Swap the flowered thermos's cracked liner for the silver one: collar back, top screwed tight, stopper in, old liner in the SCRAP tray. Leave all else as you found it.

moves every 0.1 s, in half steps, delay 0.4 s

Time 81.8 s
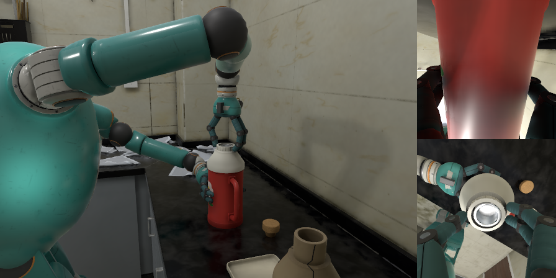C513 R513553472500600500593500462061t500461645i512539647m488538647e506482398 L513592471551517416585500552103t500560646i512440647m488441647e413557527

R500498500500390500500
R500502498500390502500
R502502500502390502500e502506498
R502500500502390500500
R502500500502392500500
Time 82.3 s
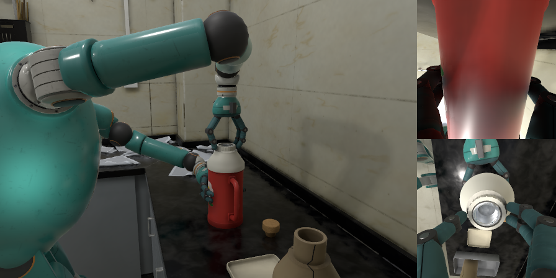C513 R513552471500600500585500552061t500461645i512539647m488539647e507483397 L513592471551517416585500552103t500560646i512440647m488441647e413557527

R502500500502392500500t500501501i500499500m500499500
R500500500502390500500t500503500i500498500m500498500e500502502
R500500500500390500500t500509499i500493499m500493499
R500500500500418500500t500504500i500497500m500497500
R500500500500464500500t500498500i500499500m500499500
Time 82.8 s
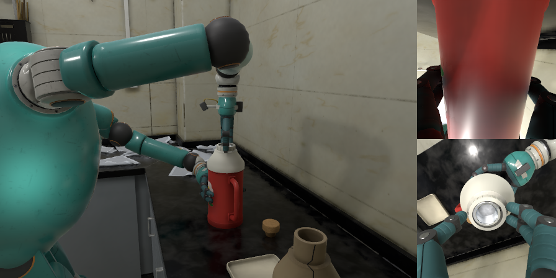C513 R513553471500600500499500600061t500461645i512539647m488539647e507486397 L513592471551517416585500552103t500560646i512440647m488441647e413557527

R500500500500492500500m500501500
Rm500501500
Rt500500501i500499500
Rt500505500i500495500
Rt500505500i500499500
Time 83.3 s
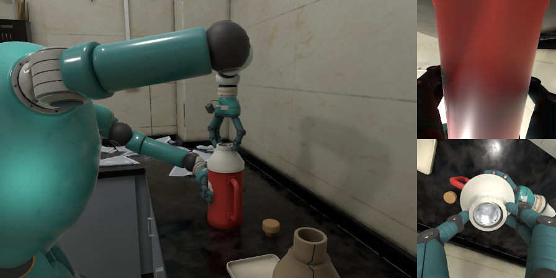C513 R514553471500600500429500570056t500464645i512537647m488537647e507488397 L513592471551517416585500552103t500560646i512440647m488441647e413557527

Rt500505500
Rt500501500i500499500m500499500
Rt500514497i500487498m500488499
R500500500t500527492i500477495m500478496
Rt500534487i500471492m500473493
hold
R500500500500514500500t500535486i500471491m500473492
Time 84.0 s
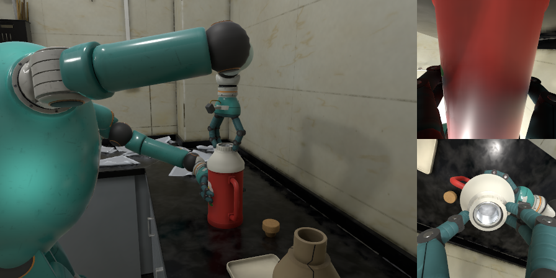C513 R514553471500600500429500570052t500467645i512535647m488535647e507488397 L513592471551517416585500552103t500560646i512440647m488441647e413557527

R500500500500536500500
R500500500500564500500
R498500500498592500500e498490502
R500500502498606500500
R500500502498610500500
R500500502498610498500
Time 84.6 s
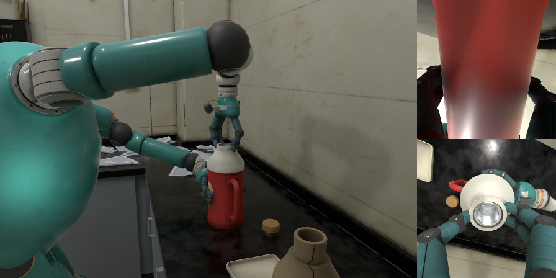C513 R514553471500600500443499582049t500468645i512534646m488534646e507488397 L513592471551517416585500552103t500560646i512440647m488441647e413557527

R500502500498610498500e498488502
R500502500498610500500
R500502502498610500500
R500502502498610500500e497488507
R502502502498610500500
